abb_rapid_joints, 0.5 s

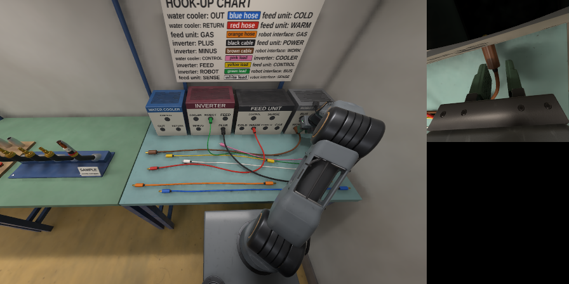R joints 38 37 82 18 42 -43, 551 -335 89, 39 -5 -92, -12 -99 0, 27. Torso joints 405. Base. Camera 17 164 628, 65 -2 -76, -3 -100 0
MoveAbsJ [38.0,37.2,82.3,17.8,41.6,-42.7], vmax, fine, tool0;
g_MoveTo 26.5;
Set_torso [404.5];
Set_base [0.0,0.0,0.0];

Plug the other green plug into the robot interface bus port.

MoveAbsJ [40.8,31.1,92.2,8.4,33.9,-18.2], vmax, fine, tool0;
